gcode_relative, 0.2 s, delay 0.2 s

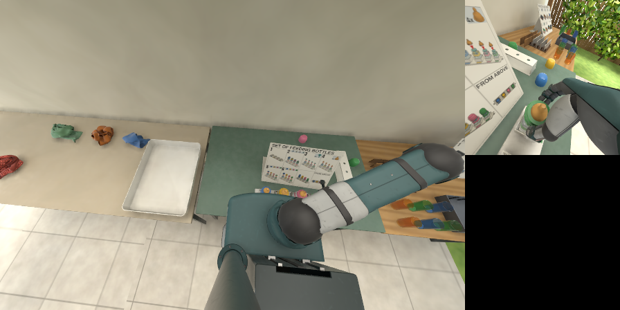R 256 -315 132, 34 14 -93, -4 -99 -17, 57, tips 15 12 124, 24 84 125, 7 84 125. Base. Camera 4 178 1037, 46 4 -88, 9 -100 0

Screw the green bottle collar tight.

G91 G1 X1.5 Y1.5 Z0.1 A-3.7 B9.6 C21.6 S59.3
